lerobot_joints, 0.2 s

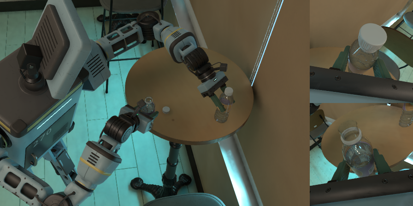R joints 93 1 -59 98 -100 58 -1, 383 223 1220, -3 90 -44, 100 3 0, 49. L joints -45 106 73 100 -100 47 23, 596 435 1210, 82 -12 -57, -15 -99 -1, 48. Torso joints 480. Camera 872 -575 2379, -33 56 -77, 82 57 6
{"right_j1.pos": 92.5, "right_j2.pos": 0.6, "right_j3.pos": -59.4, "right_j4.pos": 98.0, "right_j5.pos": -99.8, "right_j6.pos": 57.6, "right_j7.pos": -1.3, "right_grip.pos": 44, "left_j1.pos": -44.6, "left_j2.pos": 105.8, "left_j3.pos": 73.0, "left_j4.pos": 100.4, "left_j5.pos": -100.1, "left_j6.pos": 47.2, "left_j7.pos": 23.2, "left_grip.pos": 43, "t1.pos": 480.4}

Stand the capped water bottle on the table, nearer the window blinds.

{"right_j1.pos": 92.4, "right_j2.pos": 0.7, "right_j3.pos": -59.4, "right_j4.pos": 98.0, "right_j5.pos": -99.8, "right_j6.pos": 57.6, "right_j7.pos": -1.3, "right_grip.pos": 43, "left_j1.pos": -43.0, "left_j2.pos": 106.6, "left_j3.pos": 73.5, "left_j4.pos": 99.2, "left_j5.pos": -98.3, "left_j6.pos": 48.9, "left_j7.pos": 22.1, "left_grip.pos": 42, "t1.pos": 480.7}
